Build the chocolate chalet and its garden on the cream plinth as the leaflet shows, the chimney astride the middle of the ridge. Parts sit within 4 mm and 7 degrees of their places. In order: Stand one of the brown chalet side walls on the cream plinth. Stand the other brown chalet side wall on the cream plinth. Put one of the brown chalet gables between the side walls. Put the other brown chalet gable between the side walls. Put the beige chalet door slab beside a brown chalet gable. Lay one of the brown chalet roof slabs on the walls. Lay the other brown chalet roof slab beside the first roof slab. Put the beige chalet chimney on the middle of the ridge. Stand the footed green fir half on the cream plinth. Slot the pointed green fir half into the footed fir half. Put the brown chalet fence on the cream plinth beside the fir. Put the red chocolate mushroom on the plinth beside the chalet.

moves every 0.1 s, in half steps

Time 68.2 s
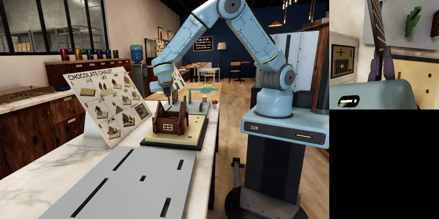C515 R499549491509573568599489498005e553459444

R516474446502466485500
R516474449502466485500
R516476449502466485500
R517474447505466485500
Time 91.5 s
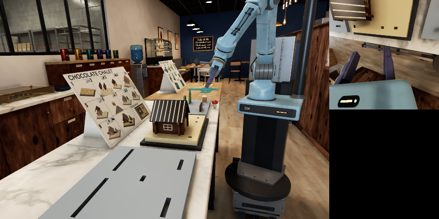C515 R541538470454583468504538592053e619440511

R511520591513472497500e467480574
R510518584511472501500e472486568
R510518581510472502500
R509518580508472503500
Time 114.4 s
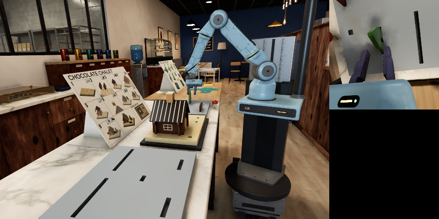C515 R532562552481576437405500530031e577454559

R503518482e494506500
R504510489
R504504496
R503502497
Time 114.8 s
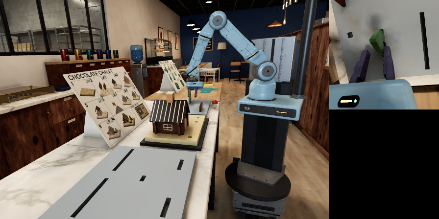C515 R533565549481576437405500530031e576455559

hold
hold
R500500500500500500478
hold
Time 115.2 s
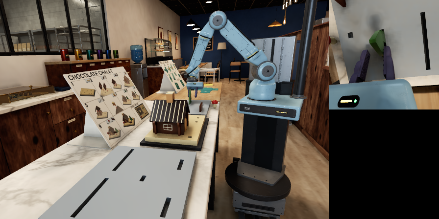C515 R533565549481576437405500530028e576455559

hold
hold
hold
R500500500500500500497
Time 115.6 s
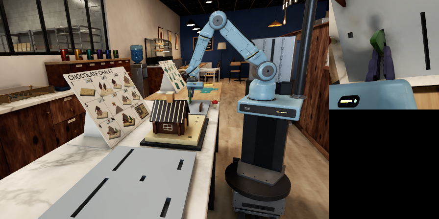C515 R533565549481576437405500530008e576455559

hold
hold
hold
hold
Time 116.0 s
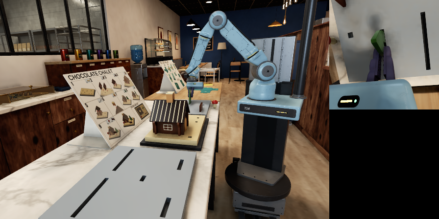C515 R533565549481576437405500530006e576455559

R500494500
R499486499
R499474496
R498462489500504500500
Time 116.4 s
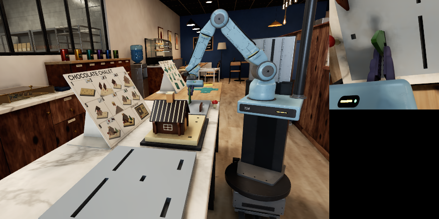C515 R533561548480576438405500530006e578453559

R492454470500508500500
R486452448500514500500
R478458426500522500500
R474464411500528500500
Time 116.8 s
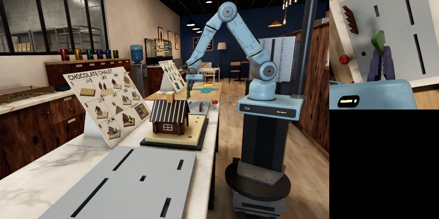C515 R529552536473576441409500542006e587447552

R472468405500532500500
R472468405500536500500
R476472415500536500500
R474472419500538500500
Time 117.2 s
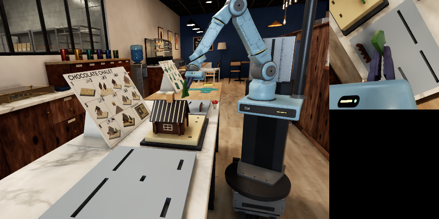C515 R523545516458576450424501565006e594442541

R475474426501538501500
R478474429501538501500
R479476433499538501500
R480478438499538501500
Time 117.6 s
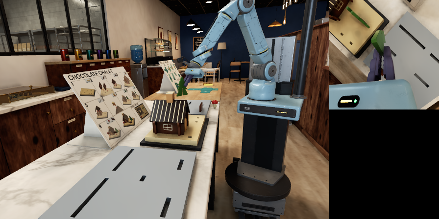C515 R518540500445576464446501584006e600441532

R480480441500540500500
R481480442500538500500
R484480445501538501500
R485482449501538501500
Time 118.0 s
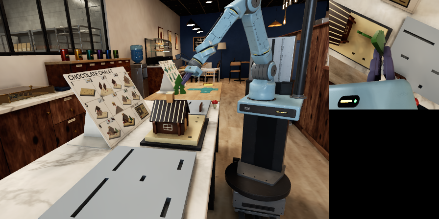C515 R515536488437576482472500596006e603442521

R485484447500538500500
R483490451500538500500
R485494449501538501500
R486498451501538501500
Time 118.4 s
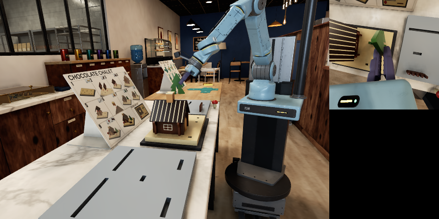C515 R511534477435576501501500600006e604447510

R487500455500538500500
R487500458500536500500
R491506463501530501500
R493512474501522501500
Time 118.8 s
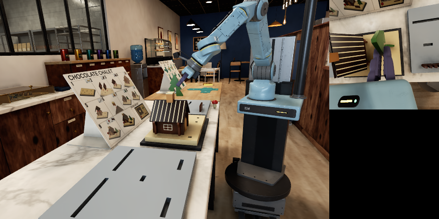C515 R509535468437576517526500597006e601454499

R497512484500512500500
R498510494500506500500
R499506499
hold
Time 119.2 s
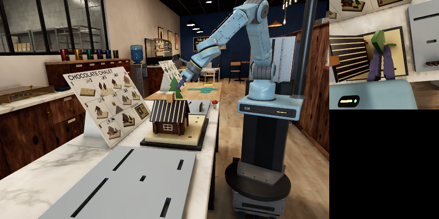C515 R508537467438576520530500595006e600458495

hold
R500504500
R501510499
R501516499500502500500
R501520499499502501500
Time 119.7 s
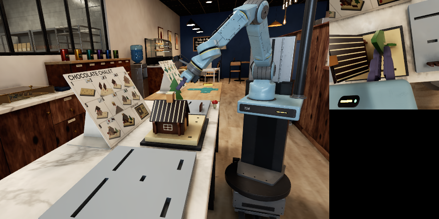C515 R509539467438576520530500595006e600458495

R500526500
R500530500
R500532500
R500532500
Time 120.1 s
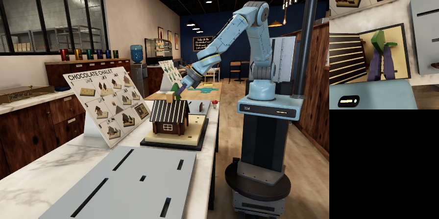C515 R509545467437575520531501595006e599461492

R501530501
R500526500
R500526500
R500526500
